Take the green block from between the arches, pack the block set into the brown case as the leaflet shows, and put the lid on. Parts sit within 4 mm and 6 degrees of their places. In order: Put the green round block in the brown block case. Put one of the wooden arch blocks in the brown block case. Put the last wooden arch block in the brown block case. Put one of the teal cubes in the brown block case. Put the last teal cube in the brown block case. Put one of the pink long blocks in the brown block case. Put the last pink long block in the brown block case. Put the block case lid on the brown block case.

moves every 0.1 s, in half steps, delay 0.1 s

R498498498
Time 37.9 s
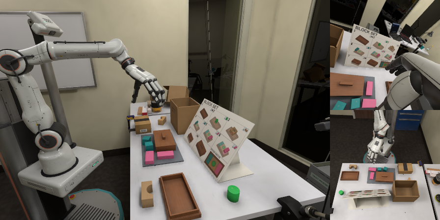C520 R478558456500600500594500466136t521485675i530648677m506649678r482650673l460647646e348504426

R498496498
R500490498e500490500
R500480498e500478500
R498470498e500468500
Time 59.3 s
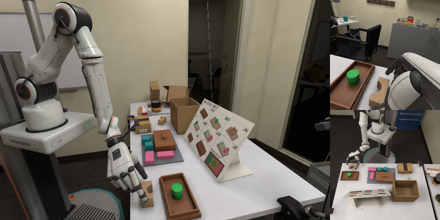C520 R477622377548588496511489401070t521504677i521630678m509562605r486557593l469556584e421471415

R498518500t500499500m500500501r500500501
R498512500t500497500i500502500
R498508500r500500501
R498504500
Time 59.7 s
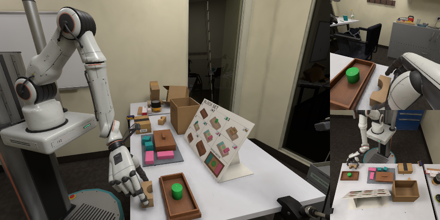C520 R478626376547588496511489401068t521506677i521628678m509562605r486557594l470556584e424474414

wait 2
Rt500501500i500498500
Rt500507500i500493500
Rt500510500i500489500
Rt500510500i500496500
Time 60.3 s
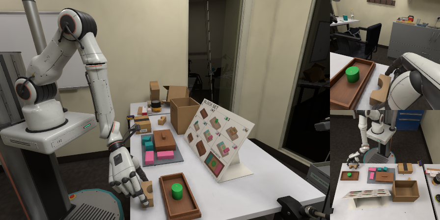C520 R478627376548588496511489401066t521506677i521625678m509562606r486557594l470556584e425475414

Rt500499500
Rt501505500i501493500m500500497r500500498l500500498
Rt501511499i501484499m500499495r500500496l500500496
Rt501517499i501481499r500500496l501500496
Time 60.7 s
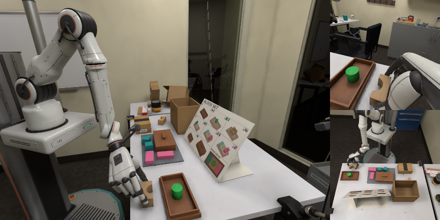C520 R478627376548588496511489401058t521511677i521620678m509562605r486557594l470556584e425475414

Ri501483499m500500495r500500496l501501496
Rt501521499i502480499m500500495r500500496l501501496
Rr500501496
Rm500500496r500501496l500501497
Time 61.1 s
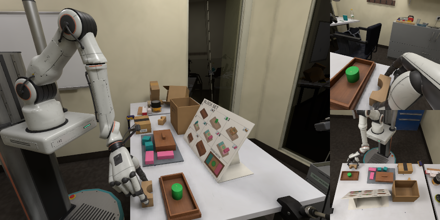C520 R478627376547588496511489401056t521512677i521618678m509562598r486557588l470557579e425475414

Ri501481498m500500496r500501496l500501497
R498496500
R498476500m500500496r500501496l500501497
R502452498
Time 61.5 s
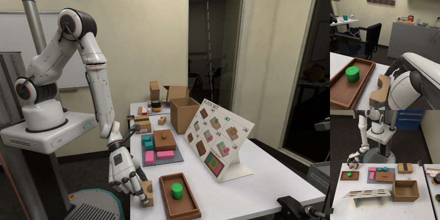C520 R478627376547588496511489401056t521512677i522617678m509561594r486558584l470558575e425475414

R516434493500496500500t501522498m500501497r499502498l500501498
R532432489500492502500
R552448488500492502500m500502499r499502499
R564470492500494500500
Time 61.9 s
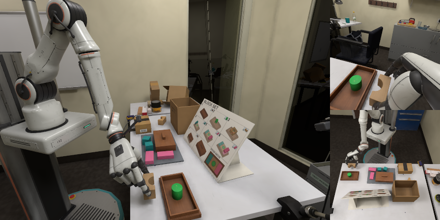C520 R481615375547588497513489401056t521512677i521618678m509562590r486559581l469559573e415465416

R564488496500496498500
R552500498500496498500
R542504498
R530504499
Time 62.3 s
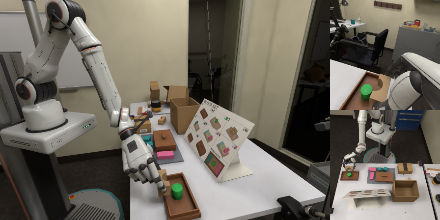C520 R495611374547588499517489402057t521512677i521618678m509564590r486560580l469559573e416466416

R514500499
R502498498
hold
hold
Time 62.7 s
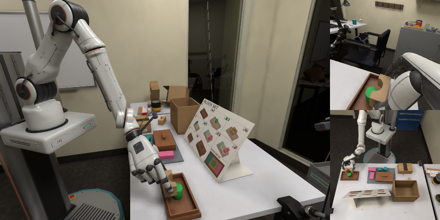C520 R499612373547588499517489402057t521512677i521618678m509564590r486560580l469559573e418468416

hold
R498502500500498500500
R500506500
R500508500
R500508500
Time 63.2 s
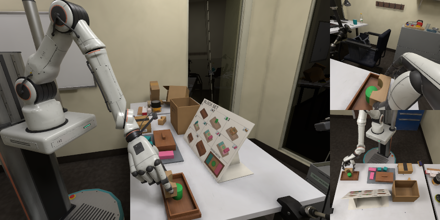C520 R500613373547588499518489402057t521512677i521618678m509564590r486560580l469559573e419468415

R500508500
R500508500
R502506502
R506502502
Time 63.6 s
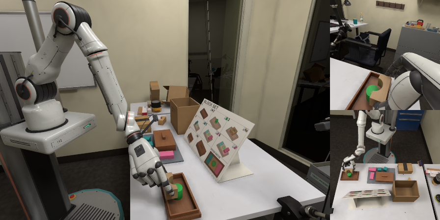C520 R500616373547588499518489402057t521512677i521618678m509564590r486560580l469559573e420470415

R508502502
R506504502
R504504502
R504504500
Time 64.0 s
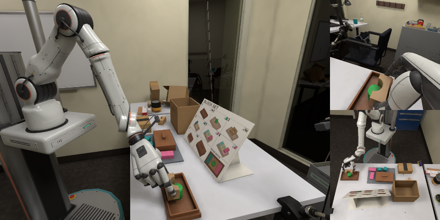C520 R502617374548588499518489402057t521512677i521618678m509564590r486560580l469559573e422471415

R502506500
R500508500
R498508500
R498508500
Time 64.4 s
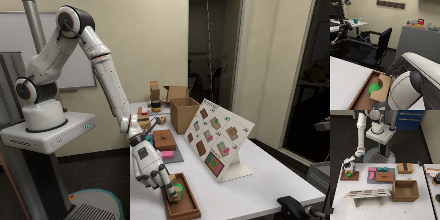C520 R503619374547588499518489402057t521512677i521618678m509564590r486560580l469559573e423473415

R498508500
R498508500
R498508500
R498508500
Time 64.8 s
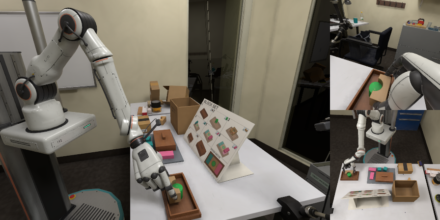C520 R503621374548588499518489402057t521512677i521618678m509564590r486560580l469559573e425475415

R498508500
R498508500
R498508498
R498508498
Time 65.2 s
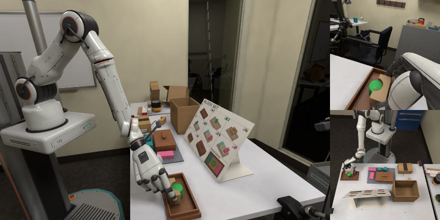C520 R503623374547588499518489402057t521512677i521618678m509564590r486560580l469559573e426477414

R498508500
R498506500
R498502500
hold
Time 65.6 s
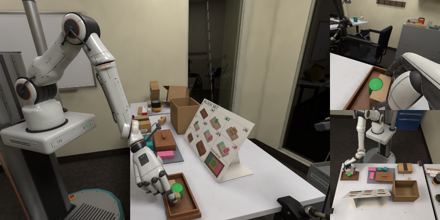C520 R503625374548588499518489402057t521512677i521618678m509564590r486560580l469559573e427478414

hold
Rt501510500i501490500
Rt499500500i500499500
Rt500499500i500501500
Rt500499500i500502500
R498500500t500498500i500502500
Rt500498500i500502500
Rt500494500i500506500m500499506r500499502l501498503
Rt500496500m500498510r500497509l501496505
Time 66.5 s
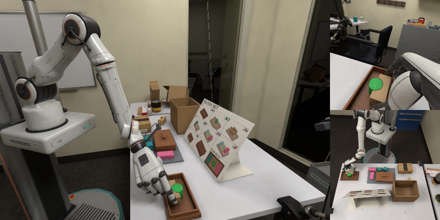C520 R503626374548588499518489402062t521509677i521621678m509564590r486560580l469559573e427478414

Rm500498511l501497508
Rm500500508r500499505l500499505
R498482500m500500506r500500503l500500503
R498454500r500500503l501500502
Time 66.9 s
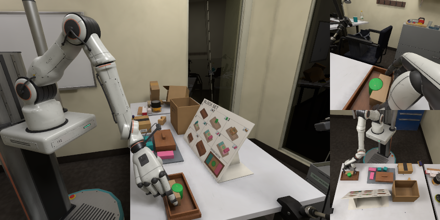C520 R503626374548588499518489402067t521505677i521627678m509561601r486557589l469556580e428478414

R498438510498494502500t500495500i500506500l501500502
R499442530492482504500t500494500i500507500m500500501r500500503l501500503
R498458550486474505500r500500503
R498470566486468505500l500500502
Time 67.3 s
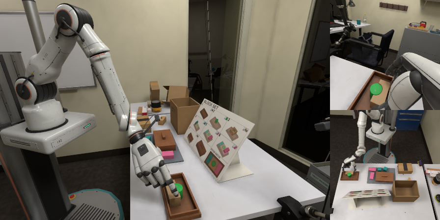C520 R503615377546589500525487404073t521502677i521632678m509561605r486557592l470556582e421470417

R497478578486466505500
R497482584486466503500
R497486590486464503500
R495488590486464505500
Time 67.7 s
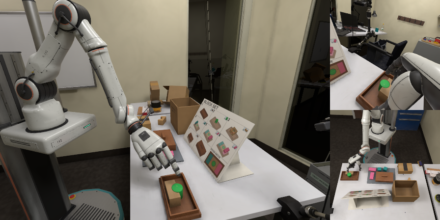C520 R502609393543590500547477415077t521499677i521633678m509561605r486557594l469555584e417465423

R493490590486466503500
R495490592488466502500
R495490592488464502500
R493490592488464502500
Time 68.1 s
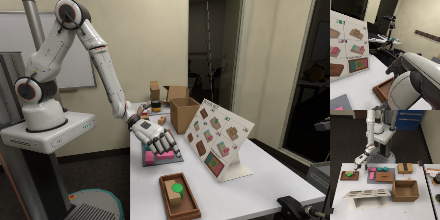C520 R501607411541591499565470430077t521499677i521633678m509561605r486557594l469555584e415463431

R493490594488464502500
R493492592488464502500
R491492592488464502500
R491492592488464500500
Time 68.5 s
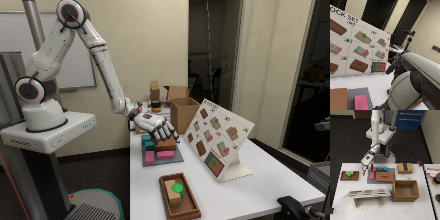C520 R500605431539592500581465454077t521499677i521633678m509561605r486557594l469555584e412461439

R491492592488464500500
R491492592488464500500
R491492592488464500500
R489494594488464500500
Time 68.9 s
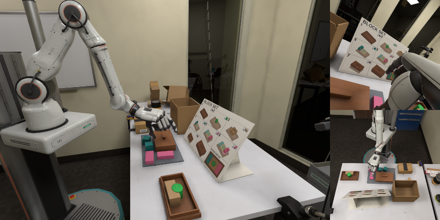C520 R498604452538592499590462480077t521499677i521633678m509561605r486557594l469555584e409460445

R489494592488464500500
R489492592488464500500
R489494592488464500500
R489494594488464500500
